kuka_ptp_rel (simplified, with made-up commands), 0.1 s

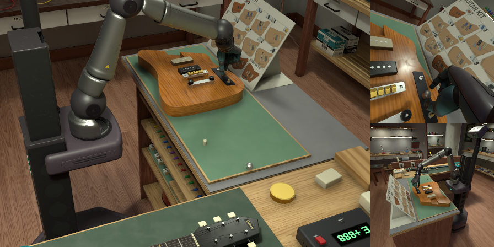R joints -2 24 -5 89 40 46 -69, 598 80 945, 0 -1 -100, 71 71 0, 15, tips 15 26 124, 15 68 126, 6 43 72, -10 41 64, -22 39 57. Torso joints 557. Base. Camera -184 -1321 1831, 33 74 -58, 92 -39 2

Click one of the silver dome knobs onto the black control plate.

GRIP(14.4)
SET_middle({middle_x 0.3, middle_y 0.6, middle_z 1.2})
